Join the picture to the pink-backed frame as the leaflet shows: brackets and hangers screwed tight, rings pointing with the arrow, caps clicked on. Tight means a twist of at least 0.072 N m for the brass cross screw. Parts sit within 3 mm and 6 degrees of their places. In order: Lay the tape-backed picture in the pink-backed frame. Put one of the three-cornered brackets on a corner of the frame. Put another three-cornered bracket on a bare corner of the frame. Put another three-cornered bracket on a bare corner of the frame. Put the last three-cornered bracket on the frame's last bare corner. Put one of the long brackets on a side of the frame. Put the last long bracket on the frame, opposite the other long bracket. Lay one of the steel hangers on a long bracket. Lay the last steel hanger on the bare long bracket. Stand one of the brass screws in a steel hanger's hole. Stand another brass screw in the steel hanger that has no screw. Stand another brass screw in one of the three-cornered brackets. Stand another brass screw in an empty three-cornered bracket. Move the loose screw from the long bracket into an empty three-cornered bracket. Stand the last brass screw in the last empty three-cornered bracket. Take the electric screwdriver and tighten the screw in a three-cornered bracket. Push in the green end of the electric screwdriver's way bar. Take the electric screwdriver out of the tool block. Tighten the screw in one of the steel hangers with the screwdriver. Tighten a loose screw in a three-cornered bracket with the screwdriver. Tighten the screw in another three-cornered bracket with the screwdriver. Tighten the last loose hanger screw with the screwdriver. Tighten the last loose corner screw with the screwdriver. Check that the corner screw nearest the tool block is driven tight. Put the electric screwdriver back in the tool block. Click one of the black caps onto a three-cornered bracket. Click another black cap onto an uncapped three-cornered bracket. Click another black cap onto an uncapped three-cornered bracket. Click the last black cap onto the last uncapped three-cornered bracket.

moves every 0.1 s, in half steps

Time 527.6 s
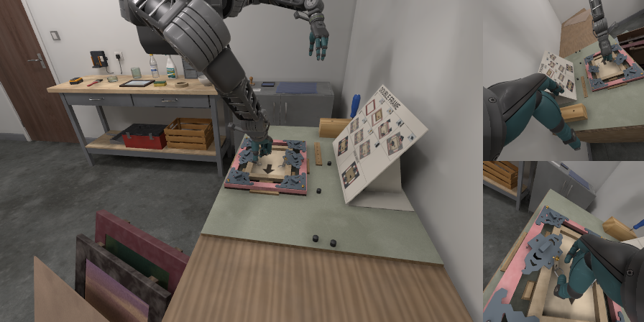C531 R511627458493599493542510590016t517525606i517569608m506544574r490540566e479510385 L582549555499600500486500599096t515513623i524396625m507393625r490460566e515483636

Re502498501
hold
hold
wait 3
R501500503
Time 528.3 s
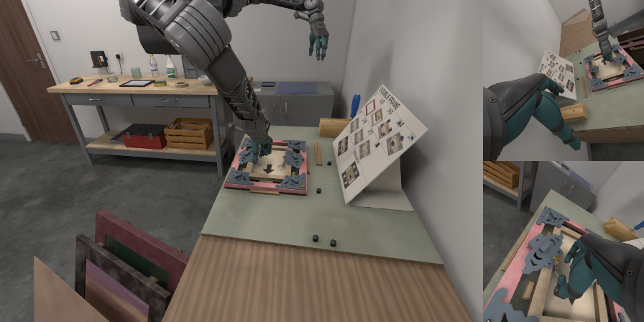C531 R511627458493599493542510590016t517525606i517569608m506544574r490540566e479510385 L581549555499600500486500599096t515513623i524396625m507393625r490460566e515483636

hold
hold
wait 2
R500504500498500499500
R501510498497502498500
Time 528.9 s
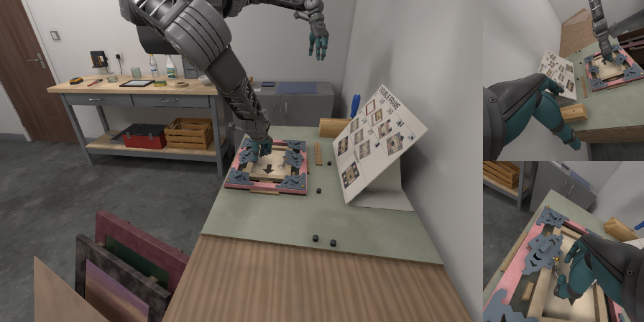C531 R511627459493599492541510590016t517525606i517569608m506544574r490540566e479511385 L581549555499600500486500599096t515513623i524396625m507393625r490460566e515483636

R500512500494502498500
R500512500494502498500
R503512499494502498500
R501512498495502497500
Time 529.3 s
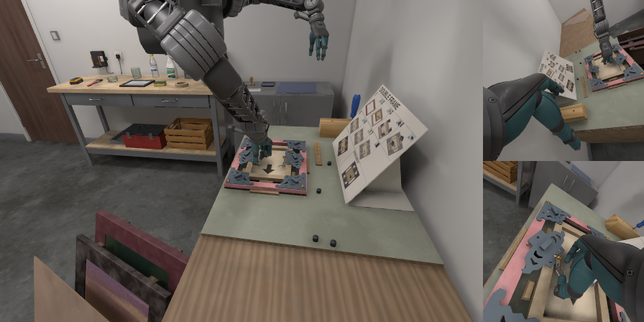C531 R511630458494599488543513589016t517525606i517569608m506544574r490540566e476516385 L581549555499600500486500599096t515513623i524396625m507393625r490460566e515483636

R500512500497500498500
R500512500
R503512499
R500510500
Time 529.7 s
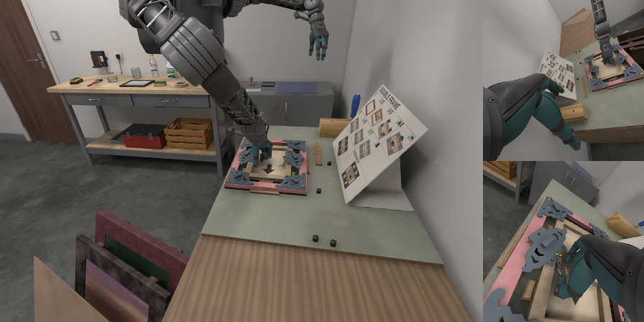C531 R512632458495599487543514589016t517525606i517569608m506544574r490540566e476518385 L581549555499600500486500599096t515513623i524396625m507393625r490460566e515483636

R497508501
hold
R500500500
hold
Ri499500500
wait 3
Rt500501500i500499500
Rt501505500i501495500
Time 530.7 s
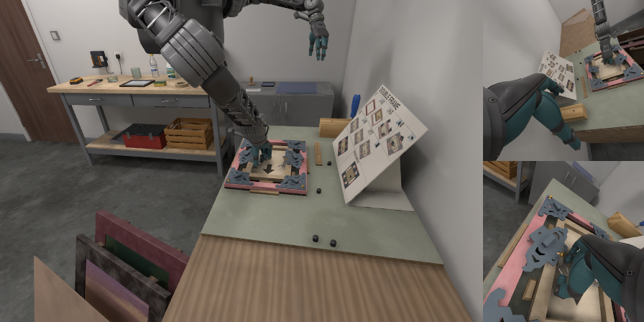C531 R511633458495599487543514589016t517525606i517569607m506543574r490540566e476519385 L581549555499600500486500599096t515513623i524396625m507393625r490460566e515483636

hold
Ri500495500
Rt500502500i500495500
Ri501495500
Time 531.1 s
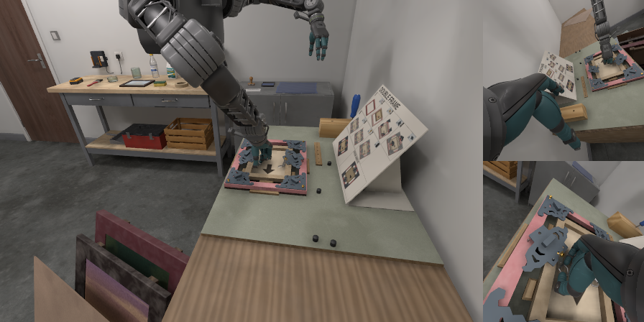C531 R511633458495599487543514589009t518529607i518563608m506543574r490540566e476519385 L581549555499600500486500599096t515513623i524396625m507393625r490460566e515483636

Rt499498500i500499500
Rt500501498i500498498m500500499r500500498
Rt500503498i500497498m500500497r500500497
Rt501505498i501495498r500500497
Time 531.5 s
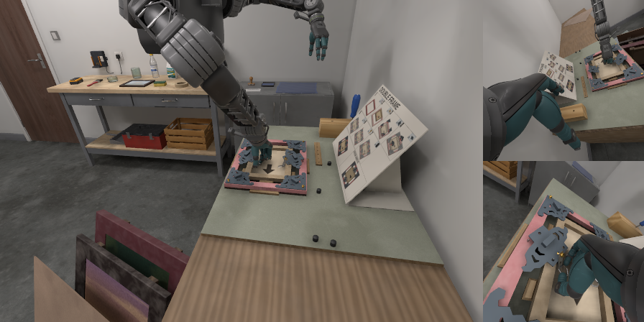C531 R511633458495599487543514589009t518529606i518562607m506543573r490540564e476519385 L581549555499600500486500599096t515513623i524396625m507393625r490460566e515483636

Rt500504499m500500497r500500497
Rm500500497r500500497
Rm500500497r500500497
Rm500500497r500500497
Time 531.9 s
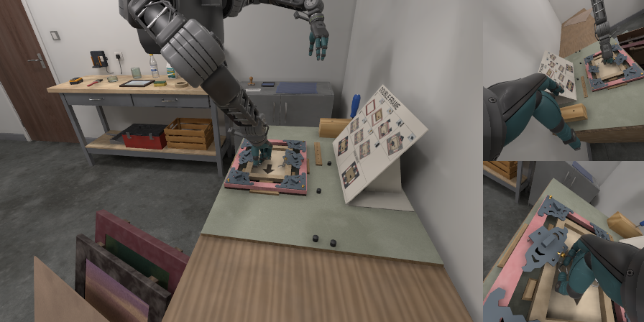C531 R511633458495599487543514589008t518530607i518562608m506543569r490540561e476519385 L581549555499600500486500599096t515513623i524396625m507393625r490460566e515483636

hold
Rm500500497r500501497
hold
Rm500500497
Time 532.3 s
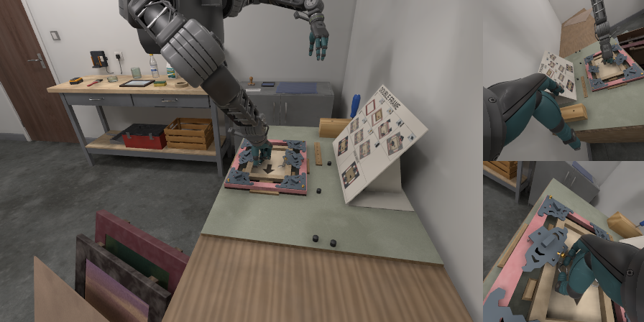C531 R511633458495599487543514589008t518530607i518562608m506544565r490541557e476519385 L581549555499600500486500599096t515513623i524396625m507393625r490460566e515483636

Rm500501498r500501499
hold
hold
R501498498m500501499r500501499
R502496497
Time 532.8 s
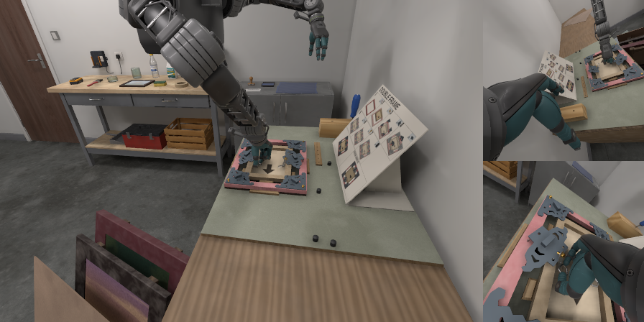C531 R512633458495599487543514589009t518530607i518562608m506545563r490543556e476519385 L581549555499600500486500599096t515513623i524396625m507393625r490460566e515483636

R504492498
R504490498e493498496
R505486496e488498492
R503484495e490494490
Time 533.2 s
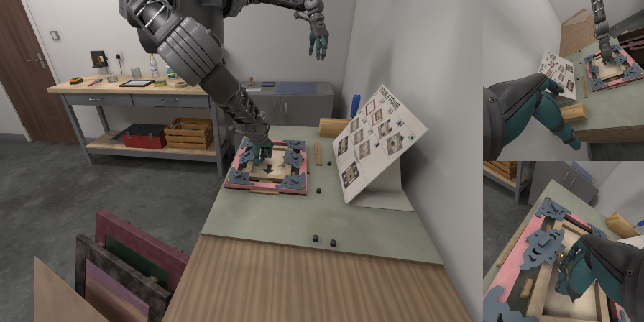C531 R512631458495599487543514589009t518530607i518562608m506545563r490543555e475518384 L581549555499600500486500599096t515513623i524396625m507393625r490460566e515483636

R504480498e491494492
R504478498e490492490
R502480497e490492490
R502484497e490498493
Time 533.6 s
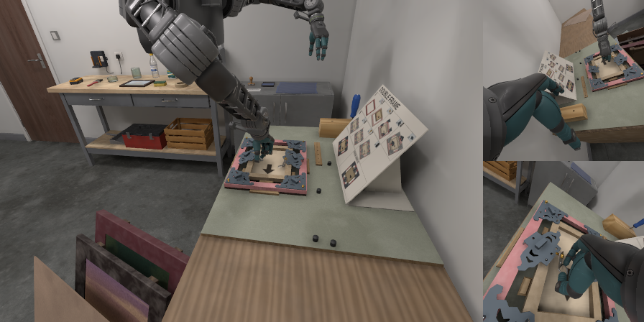C531 R513627457495599487543514589009t518530607i518562608m506545563r490543555e473516382 L581549555499600500486500599096t515513623i524396625m507393625r490460566e515483636

hold
hold
hold
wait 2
R500476483500504500500 L510506475500498500500t500488501i500512500m500513500
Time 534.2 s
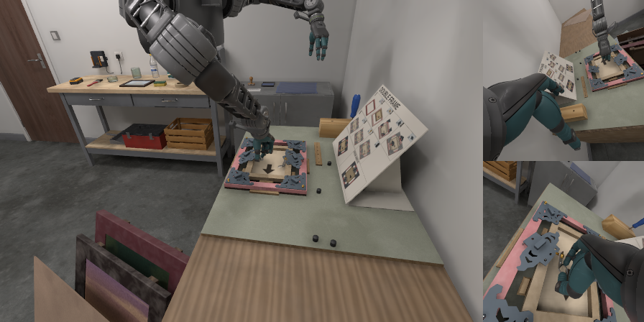C531 R513626457495599487543514589009t518530607i518562608m506545563r490543555e472516382 L581549555499600500486500599096t515513623i524396625m507393625r490460566e515483636

R498454464500508500500e460474470 L520512449500496500500
R498442436500514500500e436466459 L518520420501492498500t500486501i500511500m500512500
R495446419500516500500e418466457 L504528409504486498500t500487500i500511500m500512500
R493454403500518500500e410466461 L486536403504484498500t500487500i500512500m500512500
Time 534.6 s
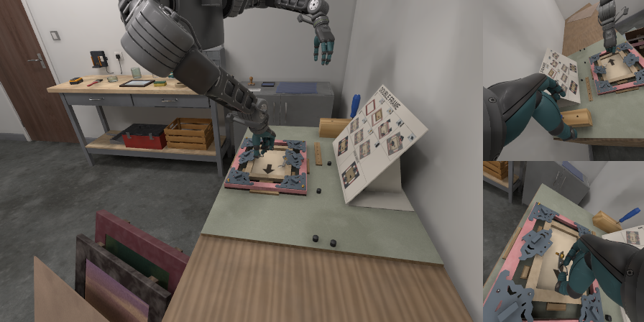C531 R512616446494599487551514585009t518530607i518562608m506545563r490543555e460510374 L584553541500600502481498598071t515496624i523411626m506410625r490460566e526489632

R493464393500520500500e406472468 L473540404502482497500t500488500i500511500m500512500
R493474389500520500500e412476477 L461542408502482497500t500489500i500512500m500512500
R493484389499520502500e424480484 L454542411504482498500t500490500i500512500m500512500
R494492387499520502500 L449542415504482498500t500491500i500507500m500512500
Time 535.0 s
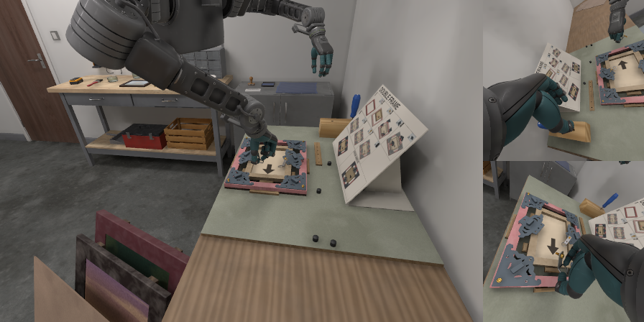C531 R511610423493599488562514577009t518530607i518562608m506545563r490543555e442504369 L577562522501600505468496595040t515482624i523428626m506426625r490460566e537497625

R494500392500518500500 L445546417502482497500t500492500i500506500m500505500
R492508408500516500500 L440548421501482498500t500497500m500504500
R495516429500512500500 L439546422503480499500t500497500
R498512460 L437546426504480498500t500497499i500503499m500503499
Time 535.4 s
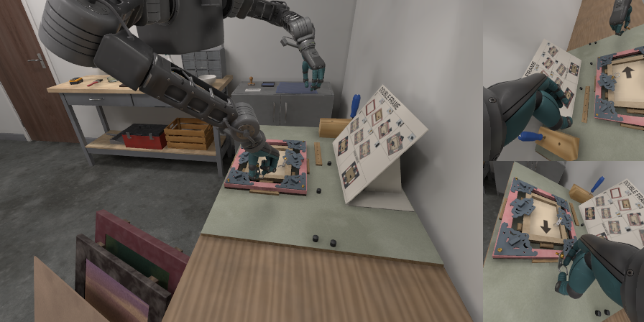C531 R509611404491599489571514569009t518530607i518562608m506545563r490543555e433503368 L565572506501600507456494590027t515475624i523433626m506433625r490460566e547510614

L434548426504482498500t500498500i501500500m500501500
L432548430504482498500i500499500e530574416
R500500500 L432550432504482498500e522574411
L430550436503482499500m500499500e510576407
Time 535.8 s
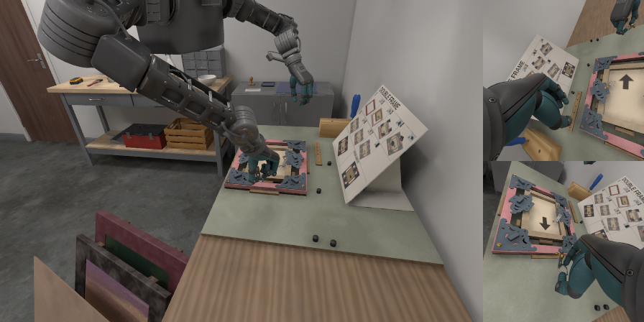C531 R509611402491599489571514569009t518530607i518562608m506545563r490543555e432503368 L551582491501599510445492583025t515473624i524433625m506434625r490460566e553526597

L426552438504482501500e500578408
L424552441504482501500e489574406
L422552444504482498500e481570407
L418554449504482498500
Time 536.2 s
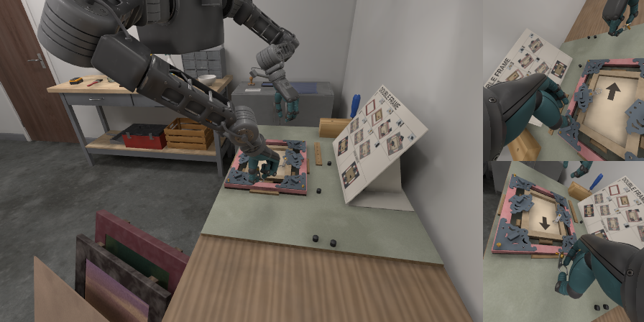C531 R509611402491599489571514569009t518530607i518562608m506545563r490543555e432503368 L535592479499599513434490574025t515473624i523433625m506433625r490460566e551541577

L418554454503482499500
L416556460503484499500
L415558469504484501500
L415558483504484501500e448546445
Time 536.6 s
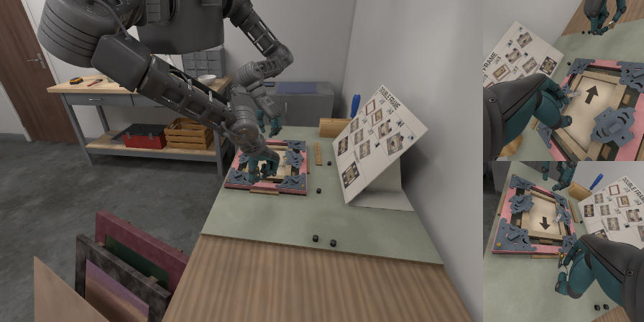C531 R509611402491599489571514569009t518530607i518562608m506545563r490543555e432503368 L518604471498599516425488565025t515473624i523433625m506433625r490460566e542554561

L416556496503484499500e449538461
L427548508503488499500
L441540516502492501500
L468522512
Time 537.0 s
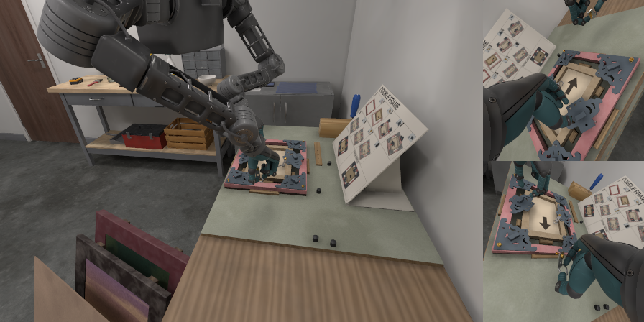C531 R509611402491599489571514569009t518530607i518562608m506545563r490543555e432503368 L502614471496598518420486558025t515473624i523433625m506433625r490460566e532561556

L489508505
hold
L501500498500500500500
hold
hold
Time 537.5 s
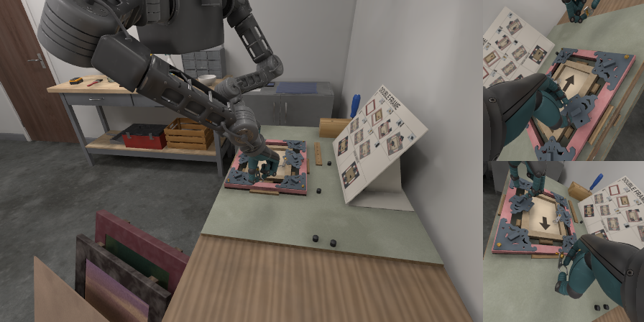C531 R509612402491599489571514569009t518530607i518562608m506545563r490543555e432503368 L501615472496598518419486558025t515473624i523433625m506433625r490460566e531562556

L497506501495500494500
L493514500487502487500
L490522500482504483500
L488524499481504482500
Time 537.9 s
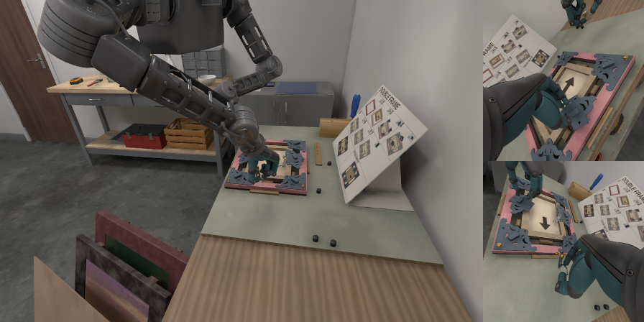C531 R509612402491599489571514569009t518530607i518562608m506545563r490543555e432503368 L500618472503599510419497559025t515473624i523433625m506433625r490460566e530562557

L490524500484502484500
L493524500489502488500e496504499
L498522499e499500497
L501516498497500498500
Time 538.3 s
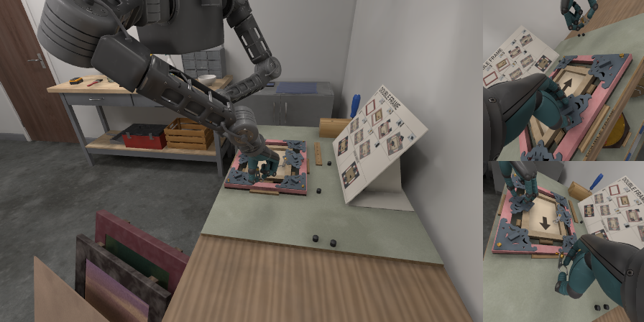C531 R509612402491599489571514569009t518530607i518562608m506545563r490543555e432503368 L499623471512599502421509560025t515473624i523433625m506433625r490460566e529563557

L500508500
L499504502500500500500
hold
L500500500
Lt500495500i500505500m500505500
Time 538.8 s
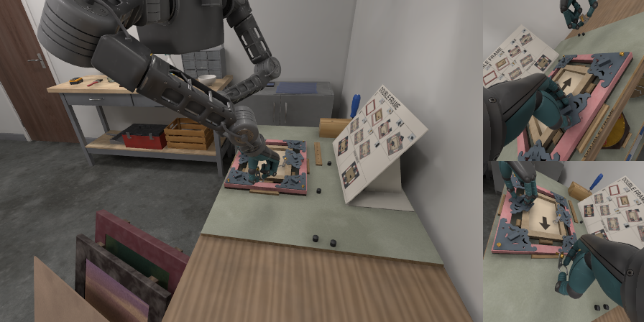C531 R509611402491599489571514569009t518530607i518562608m506545563r490543555e432503368 L499624471512599501420509560025t515473624i523433625m506433625r490460566e528563558

hold
Lt500495500i500505500m500505500
Lt500495500i500505500m500505500
Lt500496500i500505500m500505500
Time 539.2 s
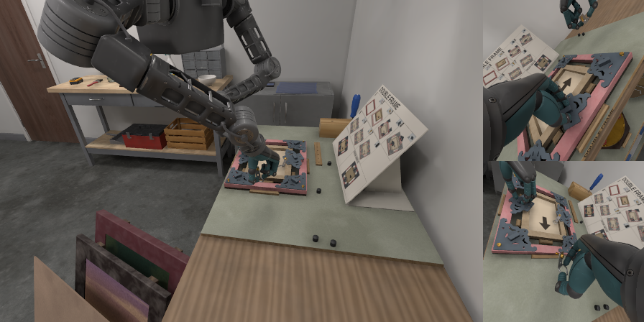C531 R509612402491599489571514569009t518530607i518562608m506545563r490543555e432503368 L499624471512599501420509560013t515467625i524439626m506439625r490460566e528563558

Lt500495500i500506500m500505500
Lt500499500i500502500m500501500
Lt500493498i499503499m500502499r500500499
Rt500504497i501495498 Lt501486495i499506497m499505497r500500497
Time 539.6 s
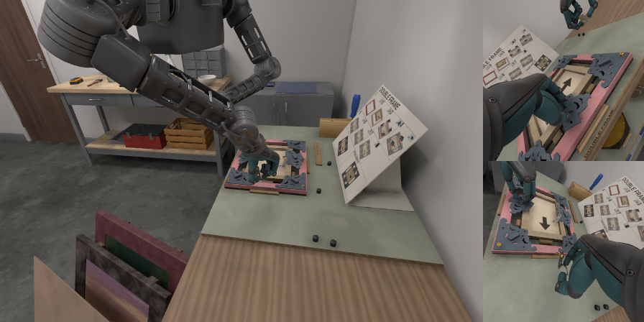C531 R509611402491599489571514569009t518530607i518562608m506545563r490543555e432503368 L499624471512599501420509560009t515466625i524442626m507441626r490460566e528563558

Lt502482493i499508496m499508496
Lr500500497
Li498509497m500509496r500500497
hold
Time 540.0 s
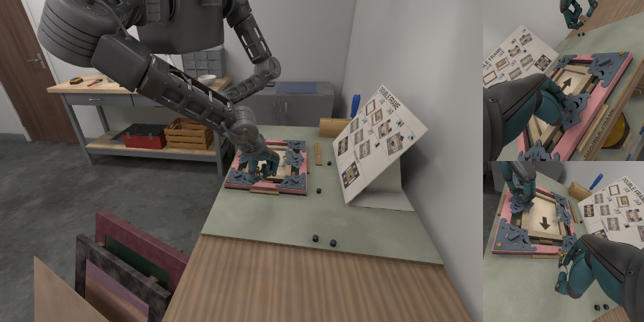C531 R509611402491599489571514569008t518530607i518563608m506545563r490543555e432503368 L499624471512599502420509560007t515464624i524442625m506442625r490459562e528563558

Lr500500497
hold
Lr500499497
hold
L500496500
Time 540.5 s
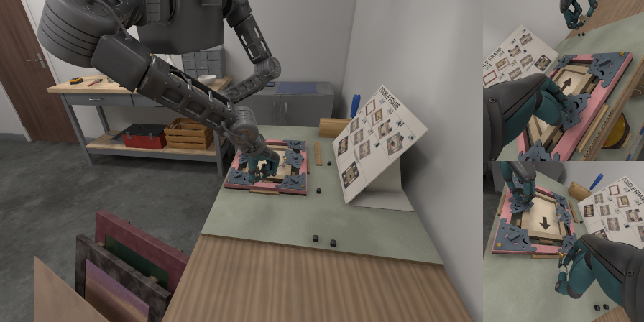C531 R509611402491599489571514569008t518530607i518563608m506545563r490543555e432503368 L499624471512599502420509560007t515464624i523442625m507442625r490459558e528563558

L500492500r500499498
L500488500500498500500
L498488499499494502500
L497490498498486506500
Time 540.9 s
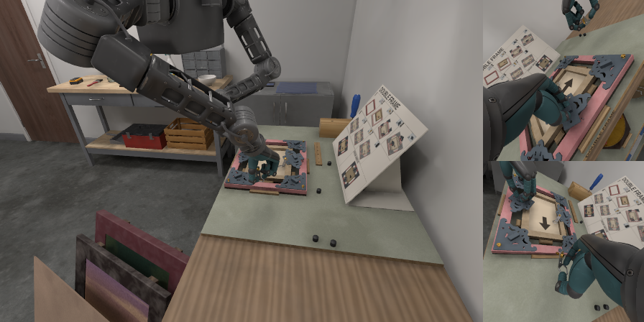C531 R509611402491599489571514569008t518530607i518563608m506545563r490543555e432503368 L499622471512599502419509558007t515464624i523442625m507442625r490458556e528563558

L496494495497478508500
L496496495499470509500
L495496494499468509500e471514485
L493498496499468509500e471514485
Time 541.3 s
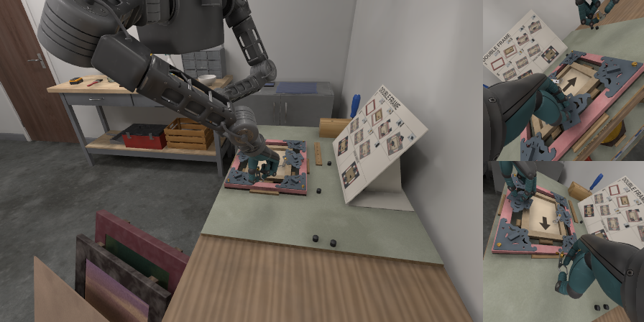C531 R509612402491599489571514569008t518530607i518563608m506545563r490543555e432503368 L498621470505600502409504542007t515464624i523442625m507442625r490458556e523566556

L495498497497468508500e472512488
L495498497497472508500
L496498495498478506500
L498500499499486504500
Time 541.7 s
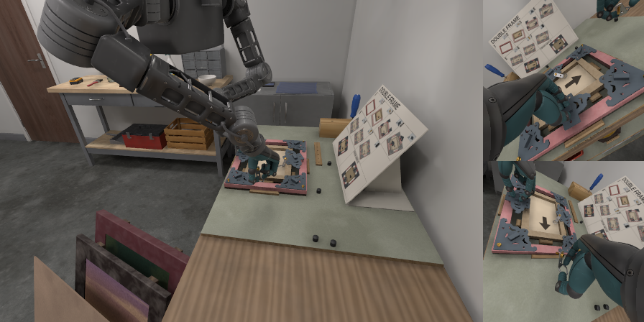C531 R509611402491599489571514569008t518530607i518563608m506545563r490543555e432503368 L497620469500600501403499523007t515464624i523442625m507442625r490458556e517568554

L500500500
hold
hold
hold
hold
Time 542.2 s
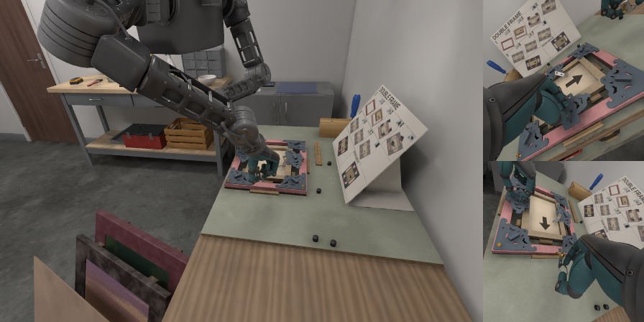C531 R509611402491599489571514569008t518530607i518563608m506545563r490543555e432503368 L497621469499600501402498520007t515464624i523442625m507442625r490458556e517568554

L500504500
L500508500499500497500
L500510500
L502512501
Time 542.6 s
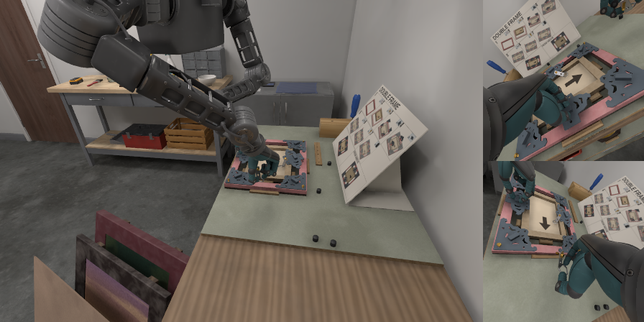C531 R509612402491599489571514569008t518530607i518563608m506545563r490543555e432503368 L496622469500600501402500520007t515464624i523442625m507442625r490458556e516568554

L502512501
L502512501
L500512500
L500512500
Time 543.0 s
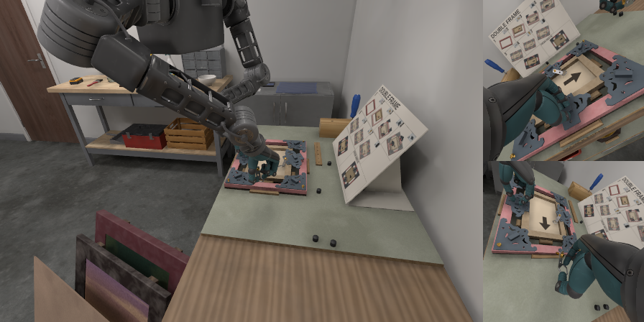C531 R509611402491599489571514569008t518530607i518563608m506545563r490543555e432503368 L497625470500600501402500521007t515464624i523442625m507442625r490458556e516569554

L500510500
L500506500
L500500500
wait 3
Rt499503498i501494497
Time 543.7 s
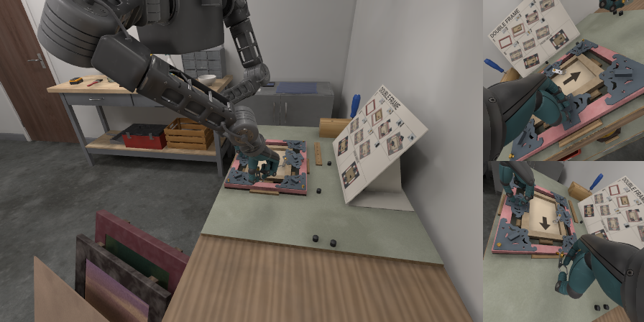C531 R509612402491599489571514569008t518530607i518563608m506545563r490543555e432503368 L497625469500600501402500520007t515464624i523442625m507442625r490458556e516569554

hold
R498496506498502499500 Lt501490497i499505498m499505498
R497490522493504496500 Lt500498500i500501500m500501500
R494484537488508492500 Lt500502500i500498500m500498500
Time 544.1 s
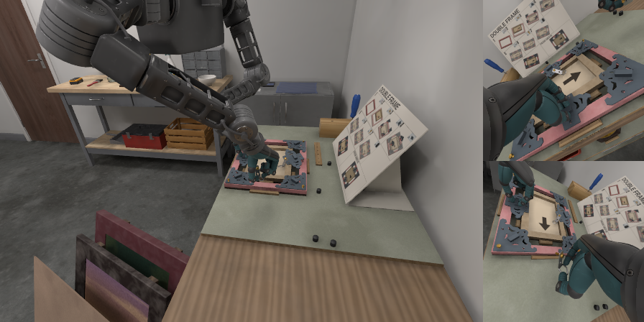C531 R509611404492599487572515568008t517530607i518563608m506545563r490543555e432503368 L497625469500600501402500520008t515465624i523442625m507442625r490458556e516569554

R493486546485510490500e482510502 Lt500504500i500496500m500496500
R492490548483510489500e477528506
R493492553479512488500e478538507
R492494558476516486500e490546510 Lt500502500
